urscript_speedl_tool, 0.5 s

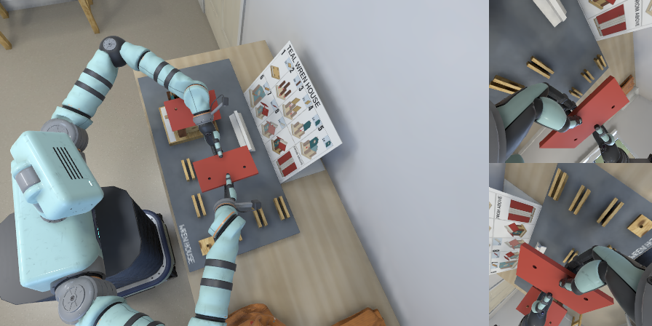R 24 826 285, -8 13 99, 5 99 -13, 4, tips 13 30 104, 21 46 105, 6 47 105. L -1 838 361, 34 -16 -93, -9 -99 13, 4, tips 13 -30 104, 19 -46 106, 4 -47 105. Base. Camera 1044, 8 92 38, 100 -9 0

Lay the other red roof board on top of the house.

speedl(in_tool([0.000, 0.000, 0.000, 0.00, 0.00, 0.00]), a=5) # right
rq_move(228) # right
set_thumb([-0.004, -0.040, 0.013]) # right
set_index([0.004, 0.025, 0.008]) # right
set_middle([0.002, 0.020, 0.009]) # right
speedl(in_tool([0.000, 0.000, 0.000, 0.00, 0.00, 0.00]), a=5) # left
rq_move(255) # left
set_thumb([0.000, 0.000, 0.000]) # left
set_index([0.000, 0.000, 0.000]) # left
set_middle([0.000, 0.000, 0.000]) # left
set_base([0.000, 0.000, 0.000])
